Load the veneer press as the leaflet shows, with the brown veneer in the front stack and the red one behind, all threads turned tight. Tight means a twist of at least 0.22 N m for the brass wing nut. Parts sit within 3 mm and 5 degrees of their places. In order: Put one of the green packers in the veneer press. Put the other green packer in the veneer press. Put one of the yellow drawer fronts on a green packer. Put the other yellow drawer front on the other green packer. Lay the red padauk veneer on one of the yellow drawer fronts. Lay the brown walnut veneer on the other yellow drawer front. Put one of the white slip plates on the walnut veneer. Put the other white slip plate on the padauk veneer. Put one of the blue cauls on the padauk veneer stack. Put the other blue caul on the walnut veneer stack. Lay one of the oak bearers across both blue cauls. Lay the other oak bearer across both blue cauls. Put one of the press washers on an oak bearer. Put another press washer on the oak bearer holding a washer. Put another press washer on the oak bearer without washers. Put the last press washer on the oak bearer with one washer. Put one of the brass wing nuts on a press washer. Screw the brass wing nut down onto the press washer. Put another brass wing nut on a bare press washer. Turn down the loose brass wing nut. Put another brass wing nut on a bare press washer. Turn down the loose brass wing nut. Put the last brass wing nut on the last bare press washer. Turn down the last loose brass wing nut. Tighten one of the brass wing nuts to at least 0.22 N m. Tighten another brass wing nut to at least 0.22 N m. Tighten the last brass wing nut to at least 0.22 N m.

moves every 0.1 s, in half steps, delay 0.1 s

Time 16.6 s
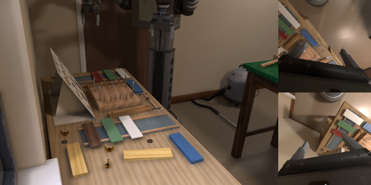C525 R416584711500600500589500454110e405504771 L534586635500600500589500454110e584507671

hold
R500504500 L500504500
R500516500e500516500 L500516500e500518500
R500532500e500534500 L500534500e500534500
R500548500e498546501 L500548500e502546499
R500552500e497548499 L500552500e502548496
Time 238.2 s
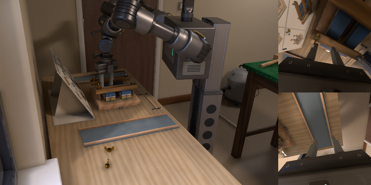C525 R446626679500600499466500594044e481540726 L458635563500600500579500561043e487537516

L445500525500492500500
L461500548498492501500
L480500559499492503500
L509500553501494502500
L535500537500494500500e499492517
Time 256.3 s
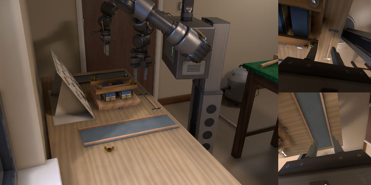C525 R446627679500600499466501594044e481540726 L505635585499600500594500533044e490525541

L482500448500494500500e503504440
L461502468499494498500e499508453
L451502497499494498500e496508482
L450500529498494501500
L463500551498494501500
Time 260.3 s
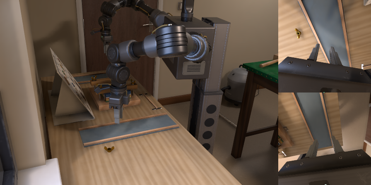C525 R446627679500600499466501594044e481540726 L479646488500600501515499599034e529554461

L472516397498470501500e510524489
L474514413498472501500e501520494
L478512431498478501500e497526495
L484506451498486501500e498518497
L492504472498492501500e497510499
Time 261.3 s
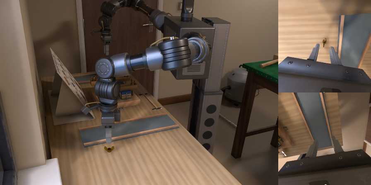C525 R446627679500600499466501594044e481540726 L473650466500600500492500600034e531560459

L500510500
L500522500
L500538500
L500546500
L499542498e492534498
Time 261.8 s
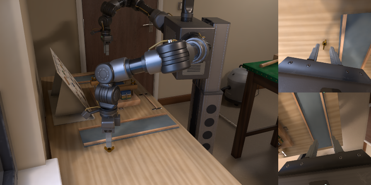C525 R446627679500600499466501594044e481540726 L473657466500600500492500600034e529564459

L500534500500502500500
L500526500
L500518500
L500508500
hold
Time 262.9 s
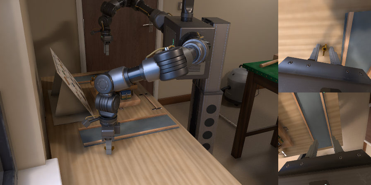C525 R446627679500600499466501594044e481540726 L473664466500600500493500600018e528568459

hold
hold
L501496502
L501482502
L501464509
L502446534
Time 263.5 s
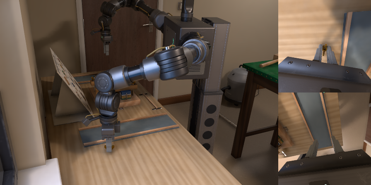C525 R446627679500600499466500594044e481540726 L473660466500600500493500600016e529567459

L506438562
L507448587
L507464602
L508474608e468478520
L509476610e460474527
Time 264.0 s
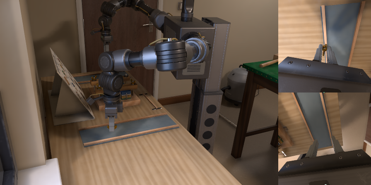C525 R446627679500600499466501594044e481540726 L475648488500600500493500600016e526560461

L510476611e454472533
L510476611e449470539
L509474610e447456547
L509474610e443452559
L509474610
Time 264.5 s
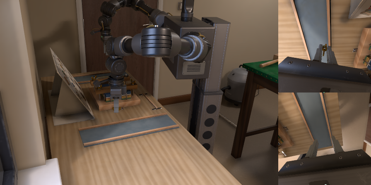C525 R446627679500600500466500594044e481540726 L477642517500600500493500600016e512551473

L510474611
L509476610
L509476610
L510474611e446466588
L509474610e453466591
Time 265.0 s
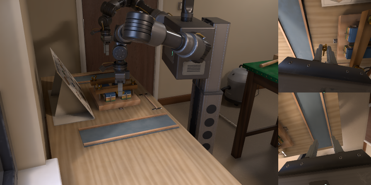C525 R446627679500600500466500594044e481540726 L480635549500600500493500600016e497543492

L509474610e457470595
L509476610e461474597
L511478609e467476598
L509482610
L509490610
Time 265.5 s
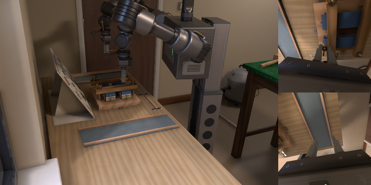C525 R446627679500600500466500594044e481540726 L482629575500600500493500600016e487536518

L507494611
L509498610
L511500609e491498607
L510502595
L506502578
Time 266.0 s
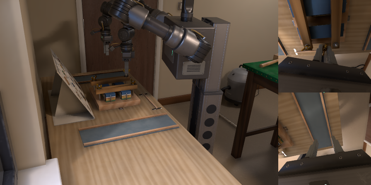C525 R446627679500600499466501594044e481540726 L484629603500600500493500600016e483535546

L504512549
L503518524
L500514507
hold
hold
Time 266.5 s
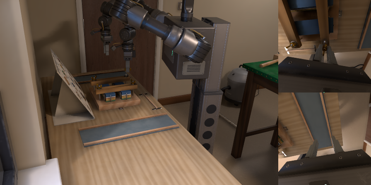C525 R446627679500600499466501594044e481540726 L485632610500600500493500600016e482538553

hold
hold
hold
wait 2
L496502498
L492506498
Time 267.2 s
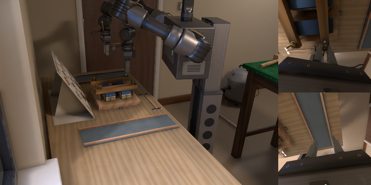C525 R446627679500600499466501594044e481540726 L484632610500600500493500600016e482538553

L490508499
L492506498
L492506498
L494508499
L499510498
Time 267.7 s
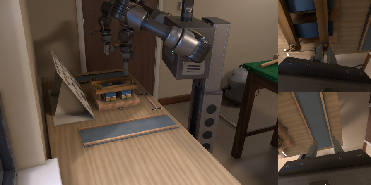C525 R446627679500600499466501594044e481540726 L482634610500600500493500600016e482540553

L500512500
L500512500
L500512500
L500510500500504500500
L500506500500540500500
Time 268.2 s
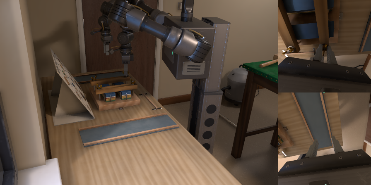C525 R446627679500600499466501594044e481540726 L482637610500600500494500600016e481542554

L500502500500584500500
L500502500500610500500e510478508
L500502500500614500500
L499502498500616500500
L499502498500614500500
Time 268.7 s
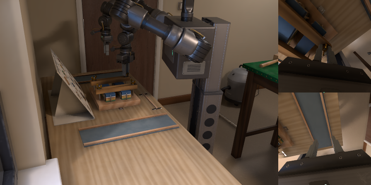C525 R446627679500600499466501594044e481540726 L482637610500600500576500565016e483538555

L499502498500614500500
L499502498500616500500e514480510
L499502498500614500500
L499502498500610500500
L499502498500572500500
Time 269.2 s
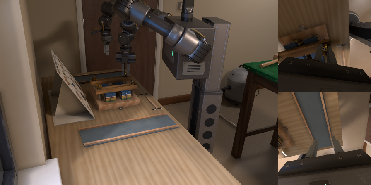C525 R446627679500600499466501594044e481540726 L483637610500600500595500469016e486533557

L499502498500530500500
hold
hold
L500500500500500500500
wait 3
L499500498500500500528
hold
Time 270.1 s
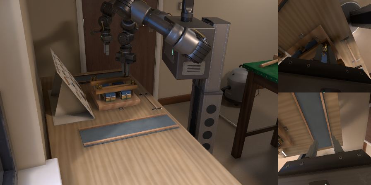C525 R446627679500600499466501594044e481540726 L483637610500600500590500456016e486533558

hold
L500500500
hold
hold
hold
L508492505500498500500
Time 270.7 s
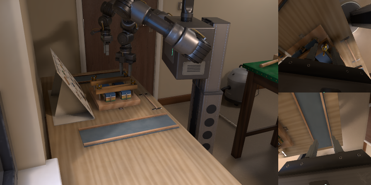C525 R446627679500600499466501594044e481540726 L482637610500600500590500456044e486533558

L517482513
L535482518500498500500
L548492517500496500500
L549498500500494500500
L541500475500494500500
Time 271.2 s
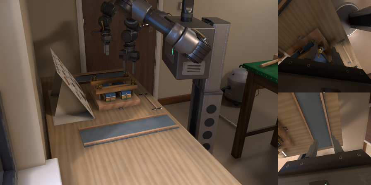C525 R446627679500600499466501594044e481540726 L490634613500600500591500459044e488530560

L520502452500496500500
L500500439499496498500
L475500445499494498500
L457500461500494500500
L451502493500494500500
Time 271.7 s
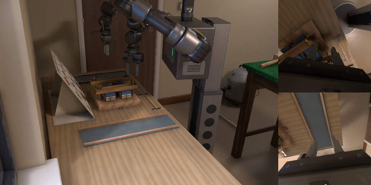C525 R446626679500600499466501594044e481540726 L491635602500600500593500463044e486530549

L455502523500494500500e499506522
L476502548498494501500
L498500562500494500500
L523500556500494500500
L543500544500494500500
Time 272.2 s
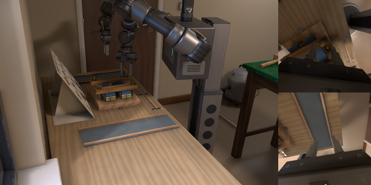C525 R446627679500600499466501594044e481540726 L484635611501600500595499468044e487532559

L550500512
L547500485501496502500
L530500458502494499500
L511500442502494499500
L483500442500494500500
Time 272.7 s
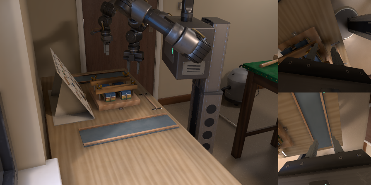C525 R446627679500600499466501594044e481540726 L494635609500600500596500472044e487531555

L462500453497494499500
L452500483499494498500
L452500513500494500500
L466500540498494501500e502502537
L486500558498494501500e505502558
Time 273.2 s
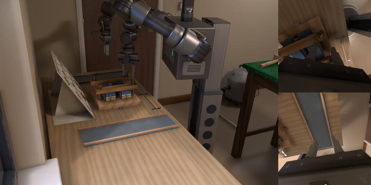C525 R446626679500600500466500594044e481540726 L485635604501600500597500477044e485532552

L512500561501494502500e507502557
L536500551501496502500
L547500523500496500500
L550500493500494500500
L537500465
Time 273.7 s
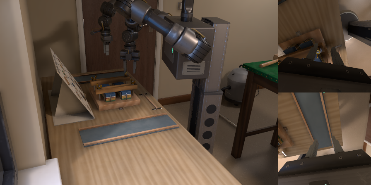C525 R446627679500600499466501594044e481540726 L491635615500600500598500482044e487532562

L520500445500496500500
L495500442500494500500
L472502447499494498500
L455502474500494500500
L450500503500494500500
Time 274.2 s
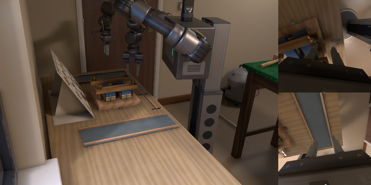C525 R446626679500600499466501594044e481540726 L491635603500600500599500486044e485532550

L459500532500494500500
L477500554500494500500
L503500562500494500500
L526500557501494502500
L543500535501496502500
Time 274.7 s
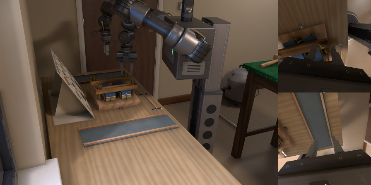C525 R446627679500600499466500594044e481540726 L485635613501600500600499492044e485534560

L550500504500496500500e508492514
L543500474500494500500
L529500449500494500500
L505500440500494500500
L481500443500494500500
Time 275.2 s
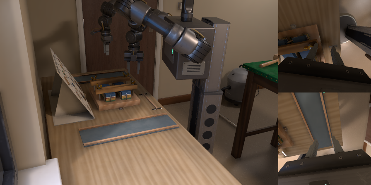C525 R446627679500600499466501594044e481540726 L495635609500600500600500497044e486533556

L476500461
hold
hold
hold
L497484499500496500500
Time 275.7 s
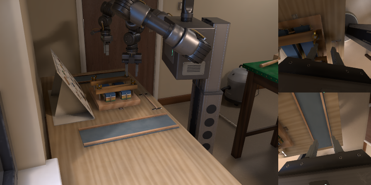C525 R446627679500600499466501594044e481540726 L491636603500600500600500499044e485533551

L492470498500490500500
L475468494500468500500
L459476490500442500500
L445486487500426500500e498502478
L441496485500420500500e494508483
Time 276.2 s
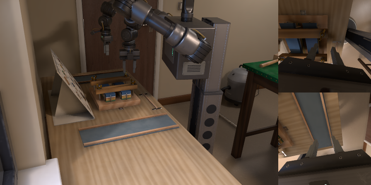C525 R446626679500600499466501594044e481540726 L485629602500600500596500529044e486530546

L439500486500418500500e491514485
L442500486500420500500e490518487
L442500486500420500500e491518489
L440500487500418500500
L439500486498418501500
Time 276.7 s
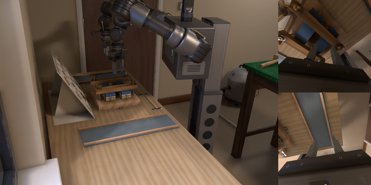C525 R446627679500600499466501594044e481540726 L469629598501600500551499586044e484535542

L439500486498418501500
L439500486499420503500
L442500486501420502500
L442500486500420500500
L441500485500418500500
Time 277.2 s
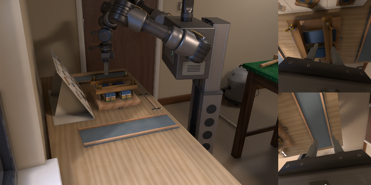C525 R446627679500600499466501594044e481540726 L453629594501600500478500598044e481541542

L442500486498418501500e497506518
L443502488498420501500e499502524
L447510490498428501500
L456520490501442502500
L472528494501464502500
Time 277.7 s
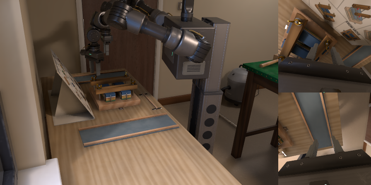C525 R446627679500600499466501594044e481540726 L439631591501600500420501560044e479546547

L488528496500484500500
L499518498
hold
hold
hold
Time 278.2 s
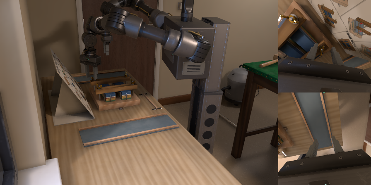C525 R446627679500600499466501594044e481540726 L436635590501600500414501551044e477549547

L477500493500496500500
L454500491500490500500
L453500508498488501500
L465500531498490501500
L486500549501490502500
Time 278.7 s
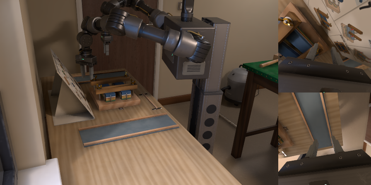C525 R446627679500600500466500594044e481540726 L429635591501600500411501545044e477553557

L509500556501488502500
L529500548501488502500
L542500530500488500500e504484491
L547500499500488500500e502474461
L543500474500488500500e498480440
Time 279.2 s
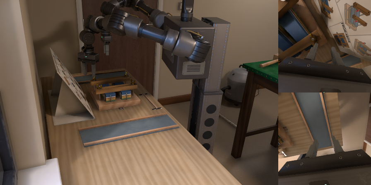C525 R446627679500600499466501594044e481540726 L434636601500600499407500536043e478551558

L526498451502490499500e497486434
L505500440502490499500e497492443
L481500439499488498500e497502462
L466500448499488498500
L471500469
